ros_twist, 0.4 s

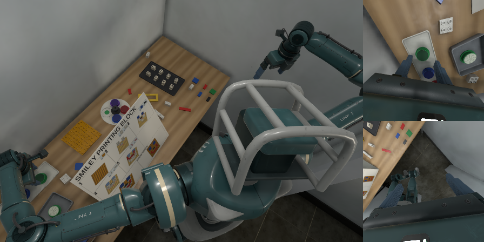R 335 -345 382, 0 0 -100, 0 -100 0, 110. L 325 623 73, 0 -1 -100, -100 -5 0, 56. Base. Camera -20 289 1061, 35 -29 -89, -37 -92 15

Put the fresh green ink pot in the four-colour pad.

right_twist: {linear: {x: 0.000, y: 0.000, z: 0.000}, angular: {x: 0.00, y: 0.00, z: 0.00}}
right_gripper: {position: 0.110}
left_twist: {linear: {x: 0.001, y: 0.007, z: -0.108}, angular: {x: 0.00, y: 0.01, z: 0.00}}
left_gripper: {position: 0.034}
cmd_vel: {linear: {x: 0.000, y: 0.000}, angular: {z: 0.000}}
